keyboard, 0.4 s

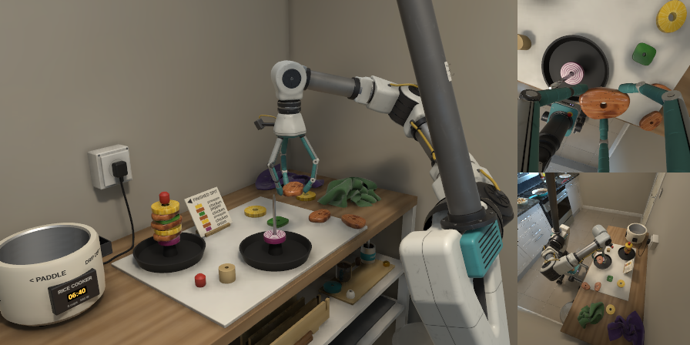R 70 419 1157, 0 100 -1, 74 0 67, 61, tips 0 -36 199, 31 17 199, -34 20 199. Base. Camera 1411, -1 31 95, 100 4 0

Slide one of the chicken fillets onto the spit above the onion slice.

> a37 r12 s45 e16 x15 index 0 1 -1
